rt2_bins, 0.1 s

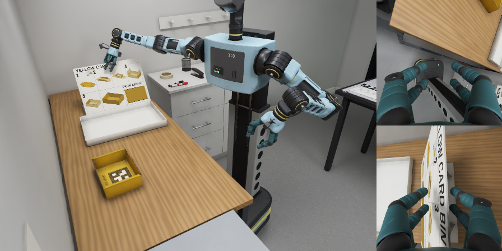R 299 -806 238, 51 -6 -86, -32 -94 -13, 40, tips 19 -28 131, 19 28 132, -19 29 131, -19 -28 131. L 301 299 170, 21 -49 -85, 1 -87 50, 43, tips 18 30 131, 19 -30 131, -19 -30 131, -19 30 131. Base. Camera 1099 745 753, -60 -62 -50, -70 71 -4

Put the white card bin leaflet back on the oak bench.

0 128 128 128 128 128 128 187 128 130 128 128 125 128 128 125 128 128 130 128 128 128 128 128 128 128 157 128 128 128 128 128 128 128 128 128 128 128 128 128 128 128
